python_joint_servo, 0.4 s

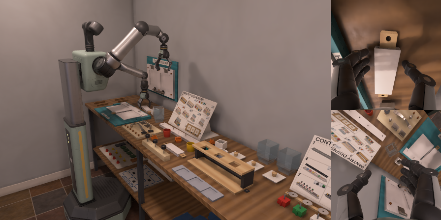R joints 140 18 -133 83 -75 50 13, 577 -182 1282, -1 1 -100, -65 76 1, 69, tips 0 -44 145, 23 43 146, 0 42 147, -23 43 147. L joints 78 23 -106 55 -67 3 -67, 629 231 843, -1 0 -100, 98 -20 -1, 76, tips 0 47 145, 23 -46 147, 0 -46 147, -23 -46 147. Torso joints 828. Base. Camera -562 -1865 1619, 54 78 -32, 82 -57 0
right.servo_j([2.450, 0.310, -2.316, 1.443, -1.312, 0.872, 0.223])
right.gripper.move(0.069)
right.move_thumb(0.000, -0.044, 0.145)
right.move_index(0.023, 0.043, 0.146)
right.move_middle(0.000, 0.042, 0.147)
right.move_ring(-0.023, 0.043, 0.147)
left.servo_j([1.365, 0.401, -1.855, 0.967, -1.169, 0.047, -1.165])
left.gripper.move(0.076)
left.move_thumb(0.000, 0.047, 0.145)
left.move_index(0.023, -0.046, 0.147)
left.move_middle(0.000, -0.046, 0.147)
left.move_ring(-0.023, -0.046, 0.147)
torso.move(0.828)
base.move(0.000, 0.000, 0.000)

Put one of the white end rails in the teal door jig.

right.gripper.move(0.068)
right.move_ring(-0.023, 0.042, 0.147)
left.servo_j([1.365, 0.400, -1.855, 0.966, -1.169, 0.047, -1.165])
left.gripper.move(0.067)
left.move_thumb(0.000, 0.042, 0.145)
left.move_index(0.023, -0.042, 0.147)
left.move_middle(0.000, -0.041, 0.147)
left.move_ring(-0.023, -0.042, 0.147)
